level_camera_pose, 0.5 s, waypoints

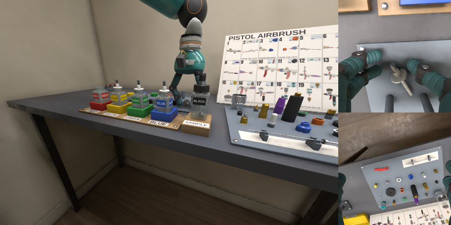R 245 -137 55, 0 100 0, -83 0 56, 126, tips 0 -75 146, 12 74 147, -12 74 147. L 57 94 353, -1 100 0, -88 0 47, 32, tips 0 25 146, 12 -24 147, -12 -24 146. Base. Head 34 20. Camera 122, 0 35 94, 100 0 0
R561466264500600500417500556126t500500500i500500500m500500500 L514524338499600500412500547032t500500500i500500500m500500500 B500500500 E500500

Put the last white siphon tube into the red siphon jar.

L514520338500600500410500544031
